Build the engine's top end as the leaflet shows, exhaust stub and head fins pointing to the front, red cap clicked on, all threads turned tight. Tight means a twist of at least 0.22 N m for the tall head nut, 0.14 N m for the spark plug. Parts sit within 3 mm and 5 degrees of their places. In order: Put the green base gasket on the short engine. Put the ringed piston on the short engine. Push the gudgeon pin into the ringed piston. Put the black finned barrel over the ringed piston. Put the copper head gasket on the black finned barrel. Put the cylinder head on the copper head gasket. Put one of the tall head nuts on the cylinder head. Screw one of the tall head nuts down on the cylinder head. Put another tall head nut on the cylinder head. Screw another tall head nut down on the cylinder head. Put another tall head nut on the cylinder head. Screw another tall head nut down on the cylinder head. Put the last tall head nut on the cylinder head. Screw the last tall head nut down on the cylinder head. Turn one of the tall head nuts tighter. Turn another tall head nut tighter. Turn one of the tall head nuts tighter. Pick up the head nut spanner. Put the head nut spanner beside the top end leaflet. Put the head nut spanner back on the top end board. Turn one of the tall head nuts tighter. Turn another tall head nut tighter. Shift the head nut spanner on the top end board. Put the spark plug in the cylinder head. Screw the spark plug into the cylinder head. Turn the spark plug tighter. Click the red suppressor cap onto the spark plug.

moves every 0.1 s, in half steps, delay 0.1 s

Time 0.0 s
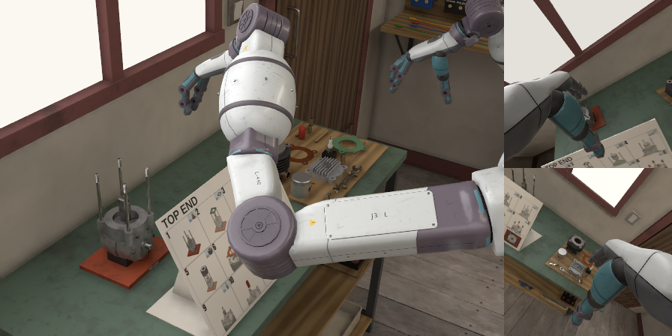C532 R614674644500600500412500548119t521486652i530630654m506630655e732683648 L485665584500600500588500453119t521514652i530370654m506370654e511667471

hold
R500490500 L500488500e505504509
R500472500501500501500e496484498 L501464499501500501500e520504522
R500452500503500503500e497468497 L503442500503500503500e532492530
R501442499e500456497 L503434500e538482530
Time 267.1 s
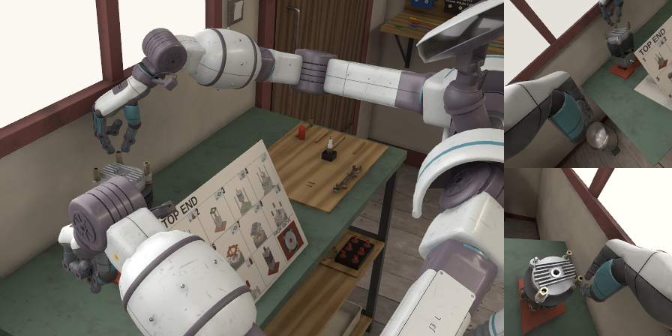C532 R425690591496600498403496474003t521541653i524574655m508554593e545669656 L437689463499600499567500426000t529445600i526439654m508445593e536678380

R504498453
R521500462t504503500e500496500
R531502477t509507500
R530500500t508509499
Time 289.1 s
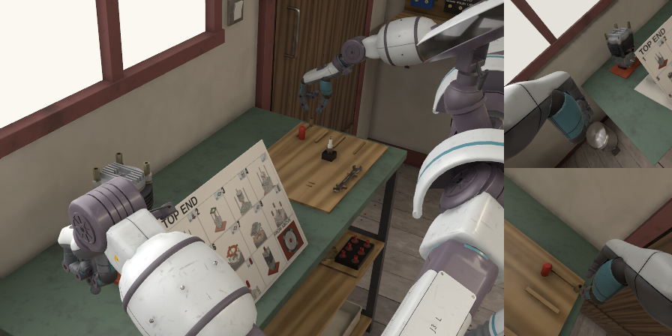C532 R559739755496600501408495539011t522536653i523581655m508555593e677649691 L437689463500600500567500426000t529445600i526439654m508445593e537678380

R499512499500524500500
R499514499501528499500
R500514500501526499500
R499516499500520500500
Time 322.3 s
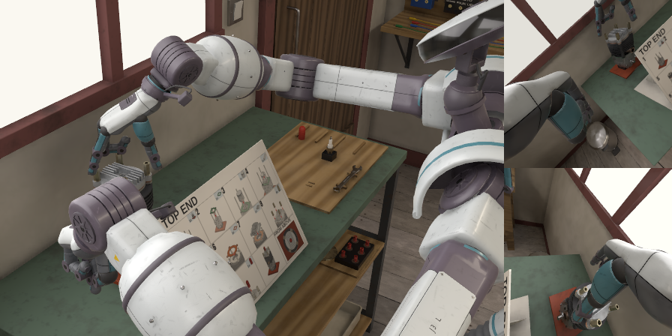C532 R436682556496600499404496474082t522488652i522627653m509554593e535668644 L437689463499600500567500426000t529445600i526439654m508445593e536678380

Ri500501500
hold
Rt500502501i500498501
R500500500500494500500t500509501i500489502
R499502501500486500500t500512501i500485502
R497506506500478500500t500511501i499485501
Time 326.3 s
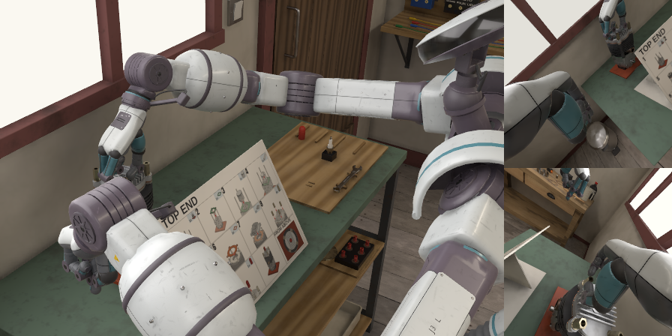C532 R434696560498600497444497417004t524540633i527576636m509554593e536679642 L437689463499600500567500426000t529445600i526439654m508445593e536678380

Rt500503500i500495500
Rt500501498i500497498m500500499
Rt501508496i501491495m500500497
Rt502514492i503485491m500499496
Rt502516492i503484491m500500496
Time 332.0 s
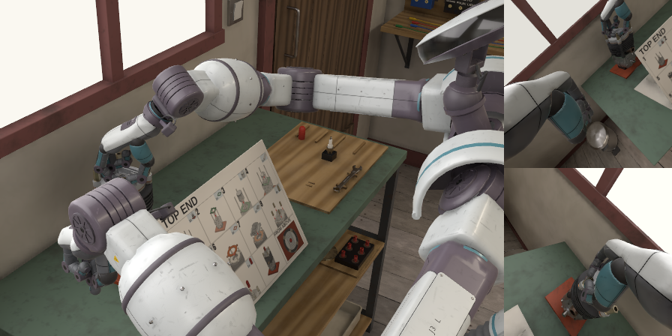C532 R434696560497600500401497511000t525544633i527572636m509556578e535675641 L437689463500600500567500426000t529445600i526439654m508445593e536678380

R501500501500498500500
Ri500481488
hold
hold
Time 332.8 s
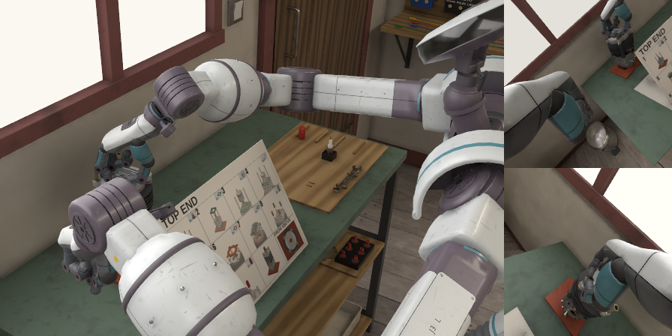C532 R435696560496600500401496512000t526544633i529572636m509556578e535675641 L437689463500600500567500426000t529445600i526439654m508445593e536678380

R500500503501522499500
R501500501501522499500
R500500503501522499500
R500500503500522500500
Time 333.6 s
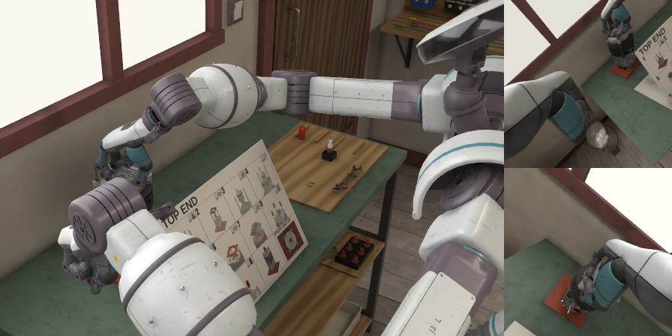C532 R435696560497600501408497539000t526544633i531572636m509556578e531675634 L437689463500600500567500426000t529445600i526439654m508445593e536678380

R502500504500522500500e491478489
R502500504500522500500e490458493
R503500505500522500500e490452496
R503500505501522499500e491452495
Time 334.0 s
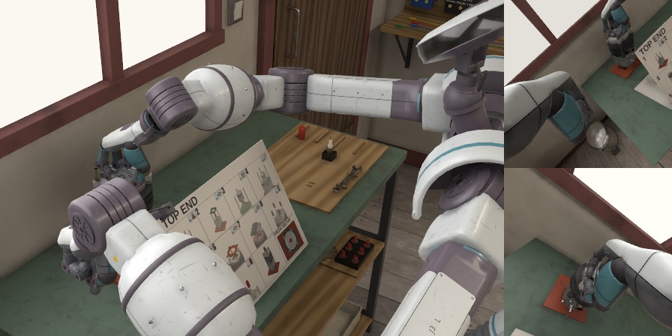C532 R434696560497600501416497554000t528545633i530571636m509556578e529671632 L437689463500600500567500426000t529445600i526439654m508445593e536678380

R501500501500496500500e503508503
Re507528507
Rt501512495i501483490
Rt496510495i501485492
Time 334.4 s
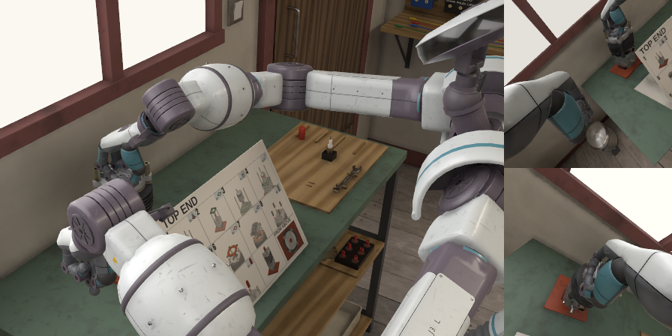C532 R434696559497600502417497556000t531552629i530568633m509556578e528669631 L437690462500600500567500426000t529445600i526439654m508445593e536678380

Ri501485492
R512498508t497510494
R506496503t497512493i503484492
hold
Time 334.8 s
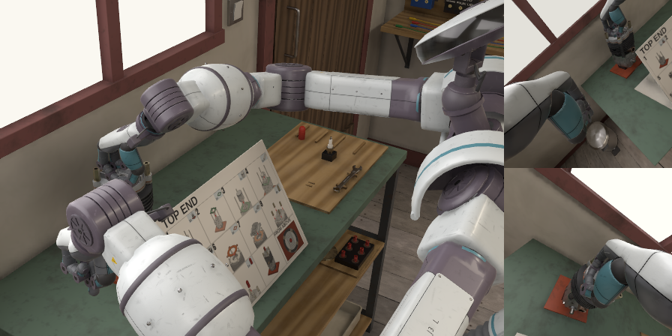C532 R433696559497600502417497556000t530553631i528567633m509556578e528669631 L436690462500600500567500426000t529445600i526439654m508445593e536678380

R506498503
Rt497514492i503483491
Ri503483490
R501498501500500500500
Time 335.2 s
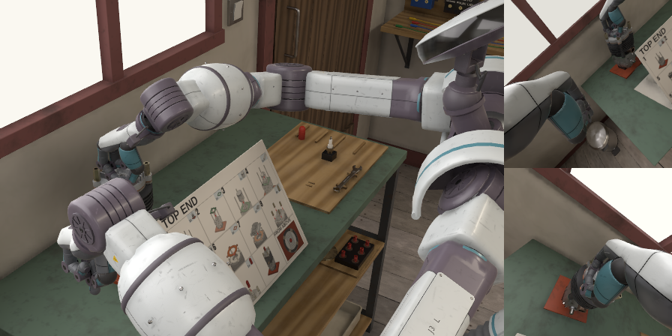C532 R433696559497600502417497556000t530552632i528565635m509556578e528669630 L437690463500600500567500426000t529445600i526439654m508445593e536678380

Rt498515490
hold
Rt498514490i504485489
Ri504486489
R500500500500500500500t498513490
Rt498512489i504487489
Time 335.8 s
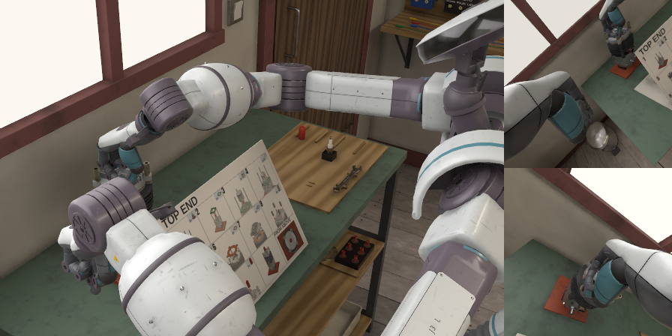C532 R433696559497600502418497557000t529552633i528564635m509556578e528668630 L437689463500600500567500426000t529445600i526439654m508445593e536678380

Ri504488489
R501500501t498508492i503492493m500500501
Ri503493493m500500502
Rt496498497i500502498m500499506
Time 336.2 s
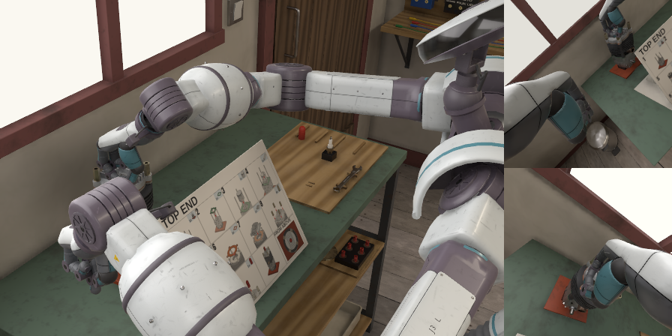C532 R433696559497600502418497557000t530552631i529564634m509556578e527668629 L437689463500600500567500426000t529445600i526439654m508445593e536678380

Rt495486501i494515502m500500507
Rt495480503i494522504m500498510
Rt496482504i496517504m500499509
Rt499492502i498508501
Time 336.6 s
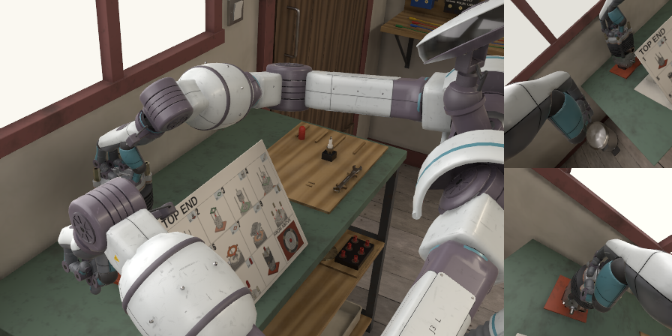C532 R433695559497600502418497557005t525540631i529576634m509555586e527668629 L437689463499600500567500426000t529445600i526439654m508445593e536678380

Rt499500500i499500500
Rt500503500i499498499
Rt500503500i499497500
hold
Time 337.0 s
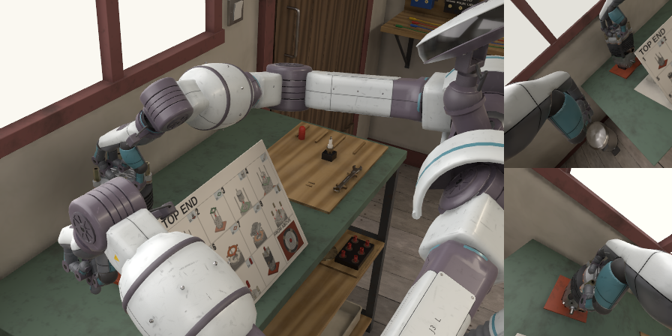C532 R433696559497600502418497557015t524533633i526583636m509554592e527669629 L437689463500600500567500426000t529445600i526439654m508445593e536678380

Rt500502500i500498500
hold
Rt500502500i500499500
Ri500499500
Ri500499500
hold
Rt500501500i500499499
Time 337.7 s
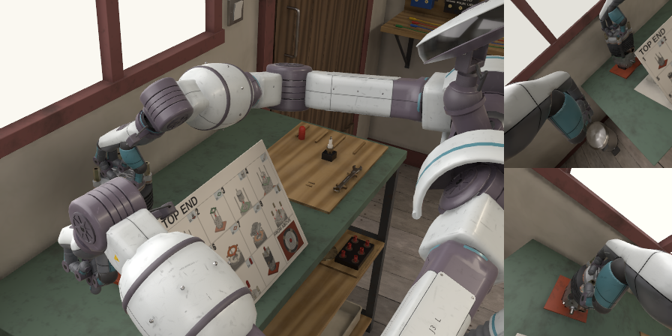C532 R433696559497600502418497557010t524537633i526580636m509554592e527669629 L437689463499600500567500426000t529445600i526439654m508445593e536678380

Ri500499500
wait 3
R507474504500498500500e502476510
R512446508500496500500e505442521
R508428515499488501500e509436526
R501434517500478500500e514454532
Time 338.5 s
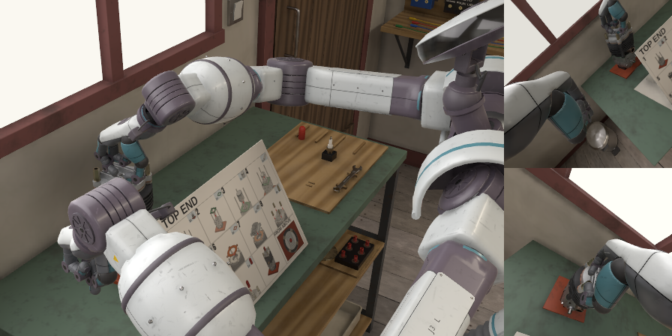C532 R434690559497600502417497555008t524538633i526579636m509554592e528663631 L437689463500600500567500426000t529445600i526439654m508445593e536678380

R497460519499470499500
R494484522499464499500
R494498524497462500500
R493498526499462501500e528526541
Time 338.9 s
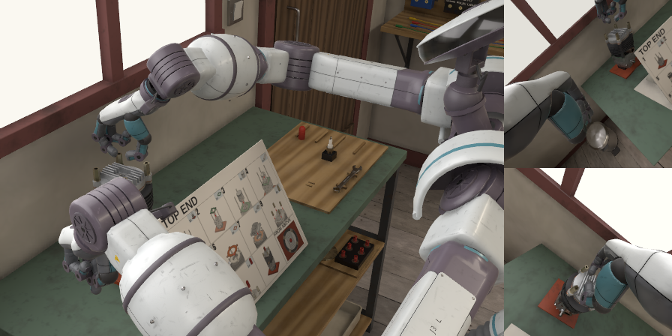C532 R434681563497600501407497538008t524538633i526579636m509554592e531658638 L437689463499600500567500426000t529445600i526439654m508445593e536678380

R496498526499460501500e525528535
R494500524499460501500e523522531
R494500524497462500500e524514533
R494500524499462499500
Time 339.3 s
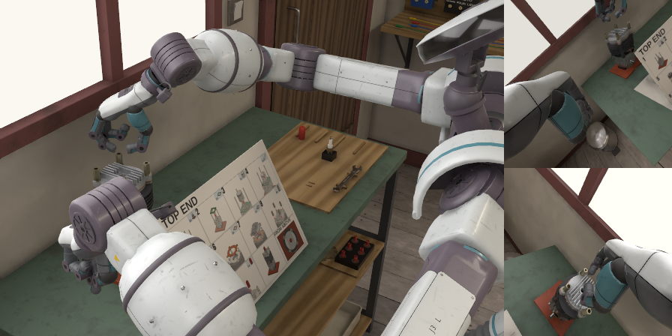C532 R433681568496600501401496510008t524538633i526579636m509554592e536662646 L437689463499600500567500426000t529445600i526439654m508445593e536678380

R494500524500462500500
R494498524499462501500
R494498524497462500500
R494498524497462500500
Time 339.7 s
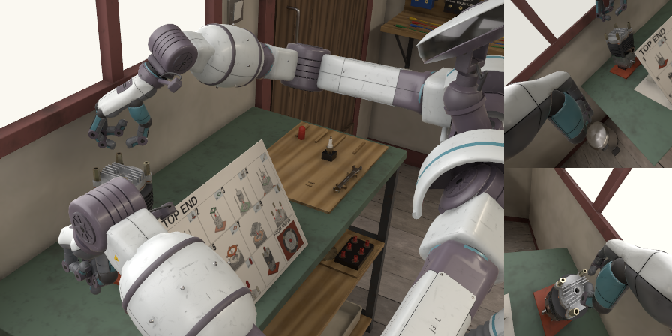C532 R432680573496600500402496482008t524538633i526579636m509554592e540664651 L437689463499600500567500426000t529445600i526439654m508445593e536678380

R494500524499460499500
R494498524500462500500
R493498523499462501500
R496498523499462499500
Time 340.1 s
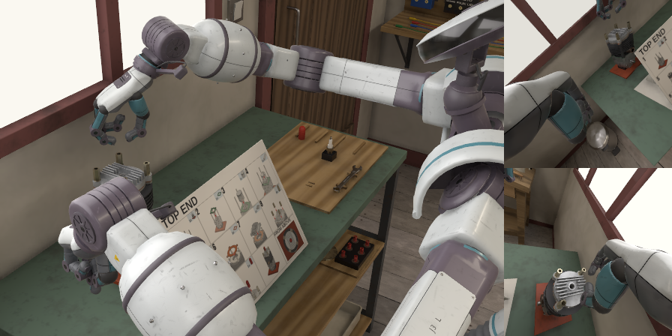C532 R430680578497600499411496455008t524538633i526579636m509554592e542666653 L437689463499600500567500426000t529445600i526439654m508445593e536678380

R494500524499462499500e494498495
R494498524500462500500
R494498524500462500500
R494500522500462500500
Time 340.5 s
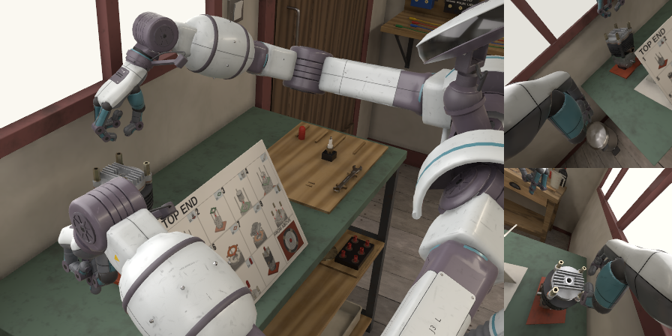C532 R429680583497600497427496432008t524538633i526579636m509554592e541666652 L437689463499600500567500426000t529445600i526439654m508445593e536678380

R494512522500462500500
R493524520500468500500
R495538512501480499500
R499544504
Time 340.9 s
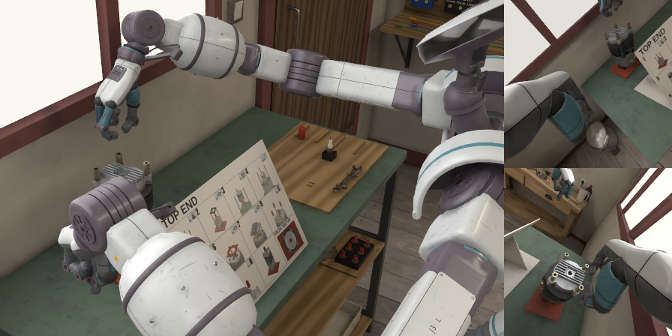C532 R428682587497600496447495415008t524538633i526579636m509554592e539668648 L437689463499600500567500426000t529445600i526439654m508445593e536678380

R501530501
R501512501
R500500500
hold
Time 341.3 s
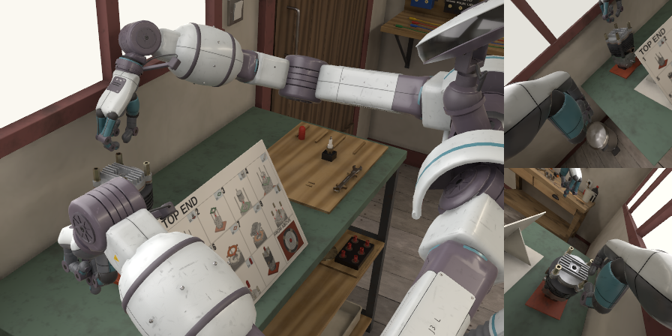C532 R428688588498600497450496413008t524538633i526579636m509554592e539671648 L437689463500600500567500426000t529445600i526439654m508445593e536678380

hold
hold
R496516496499498499500
R491530492
R493534493
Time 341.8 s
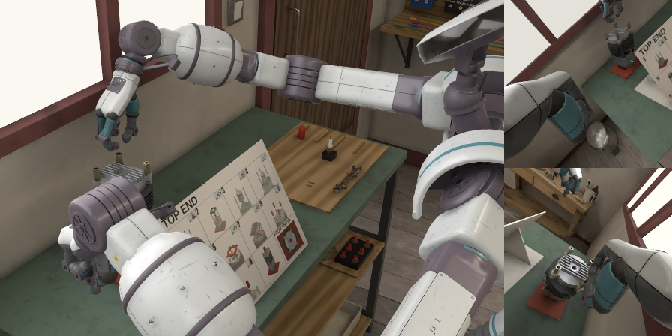C532 R428688588498600497450496413008t524538633i526579636m509554592e538671647 L437689463500600500567500426000t529445600i526439654m508445593e536678380

R496524496e501506501
R499520499
R500518500
R500512500499498501500
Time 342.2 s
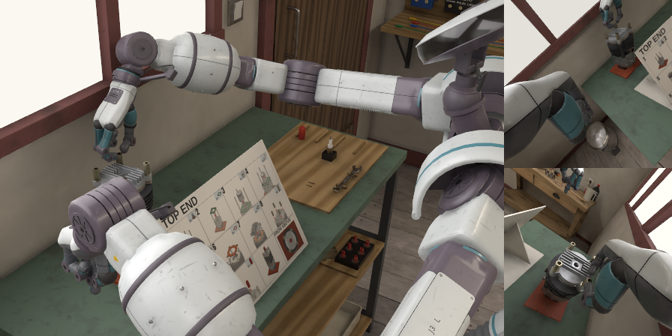C532 R426695587499600496451496413008t524538633i526579636m509554592e538674646 L437689463500600500567500426000t529445600i526439654m508445593e536678380

hold
R500500500500500500500
hold
hold
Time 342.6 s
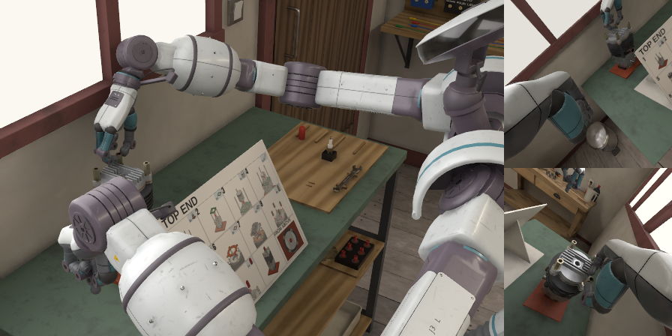C532 R426696587498600496451496413008t524538633i526579636m509554592e538675646 L437689463499600500567500426000t529445600i526439654m508445593e536678380

Ri500498500
Rt500504500i501495500
Ri501495500
Ri501495500
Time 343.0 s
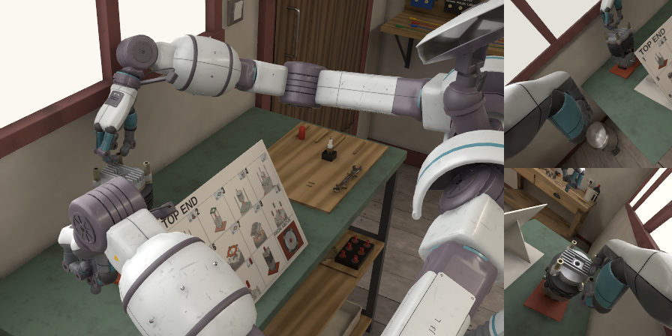C532 R426696587498600496451496413005t524539633i527576636m509554592e538675646 L437689463499600500567500426000t529445600i526439654m508445593e536678380

Rt500503500i500495500
Rt500498500i500495500
Rt500501499i500497498
Rt501508495i502491494m500500497
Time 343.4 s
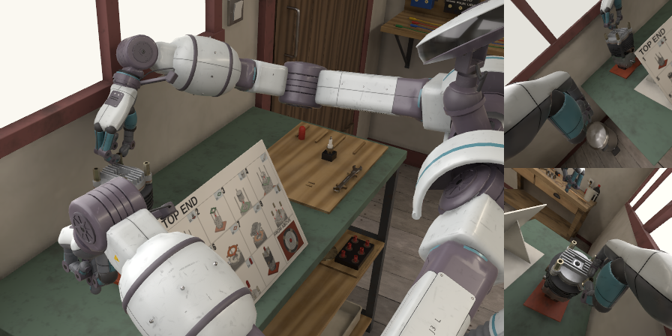C532 R426696587498600496451496413002t524540633i527572636m509554592e538675646 L437689463499600500567500426000t529445600i526439654m508445593e536678380

Rt502516492i503486491m500499496
R501500501t502517492i503485491
Rt502518492i503484491m500500496
Rm500500496
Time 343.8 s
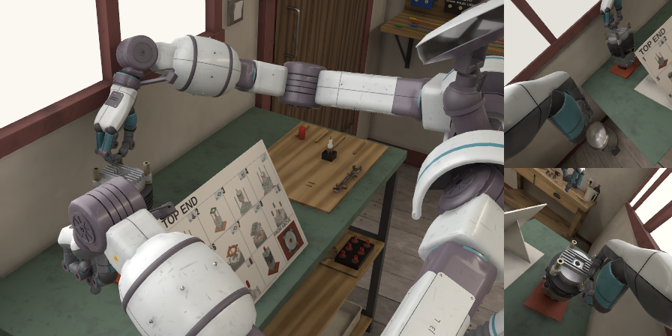C532 R426696587498600496451496413000t524542632i527571635m509553589e538675646 L437689463500600500567500426000t529445600i526439654m508445593e536678380

Ri503483491m500500496
Rt503516492m500500496
hold
R500500500500502500500t505516492i502483490m500500496
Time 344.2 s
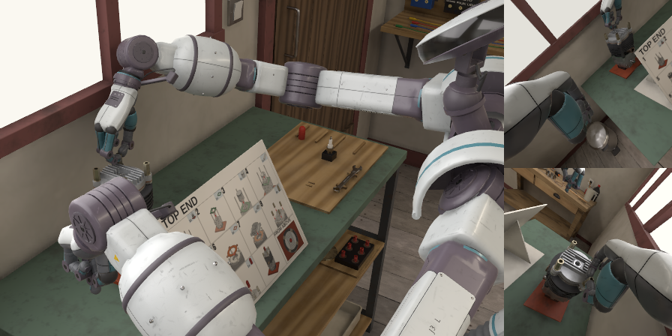C532 R427696587498600496451496413000t522544632i528571636m509554584e538675647 L437689463499600500567500426000t529445600i526439654m508445593e536678380

R499500501500516500500
R499500501500528500500
R500500503500526500500t506515493i503485491m500501498
R501500501500518500500t505513494i502486492
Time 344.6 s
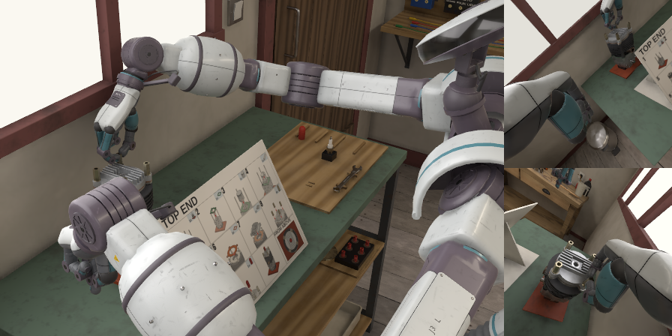C532 R427696587498600496441495420000t522543633i527571636m509554580e540675649 L437689463499600500567500426000t529445600i526439654m508445593e536678380

R500500500500514500500t505514493m500502499
R500500500501514501500t505516492i503484490m500502499
R500500503501514501500i504483490
R501500501501514499500t506517492
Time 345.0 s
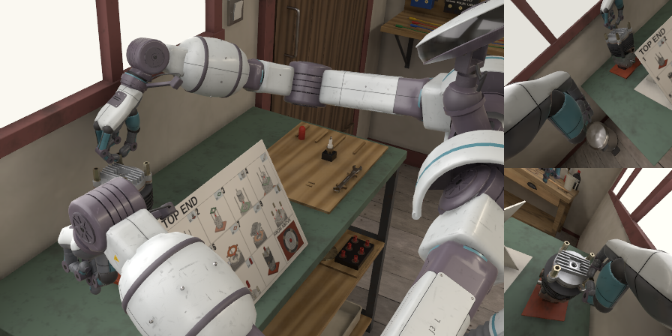C532 R426696587497600496433495426000t523544632i530571636m509556579e542676651 L437689463500600500567500426000t529445600i526439654m508445593e536678380

R501500499501516499500t505517491i500482489
R500500503501520499500e511492512
R501500501501522501500
R501500501501522501500
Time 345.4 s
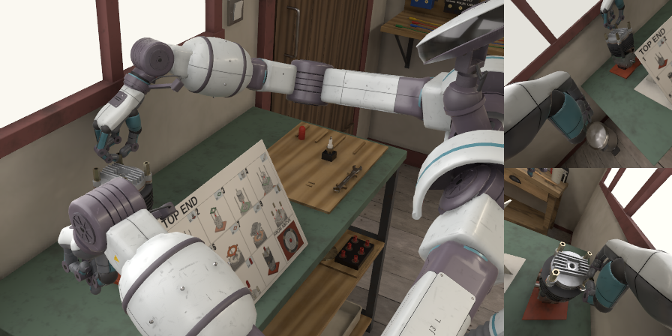C532 R427696587497600496424496435000t522543633i527571636m509556578e543676653 L437689463499600500567500426000t529445600i526439654m508445593e536678380

R501500501500516500500
R500500500500498500500
hold
hold
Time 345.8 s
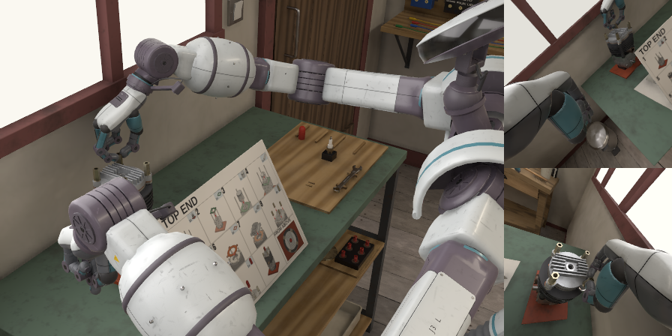C532 R427696587496600496420495440000t522543633i527571636m509556578e545675654 L437689463500600500567500426000t529445600i526439654m508445593e536678380

hold
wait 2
R501500501501508499500
R500500503501516499500
R500500503501522499500t507518491
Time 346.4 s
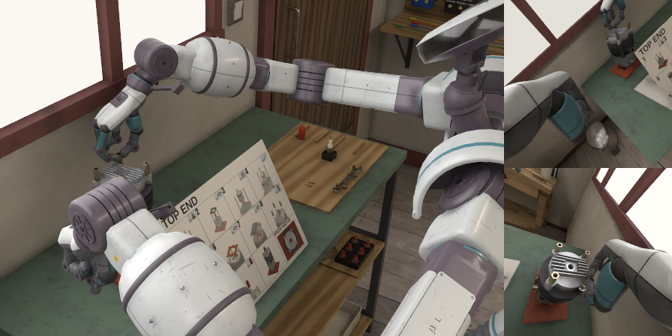C532 R427696587496600497420495440000t522543633i527571636m509556578e544675654 L437689463500600500567500426000t529445600i526439654m508445593e536678380

R500500503503522500500
R500500500500496500500
hold
hold
